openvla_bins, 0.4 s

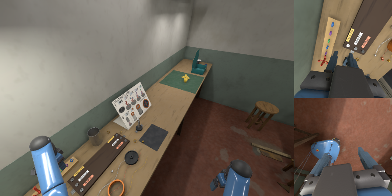R 408 489 667, 0 80 60, 100 1 -1, 94. L -504 397 714, 0 80 60, 94 20 -28, 34. Base. Camera 911, 0 -80 -60

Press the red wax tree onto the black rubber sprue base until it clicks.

128 128 128 128 128 128 255 64 155 97 127 138 136 92 128 128 128
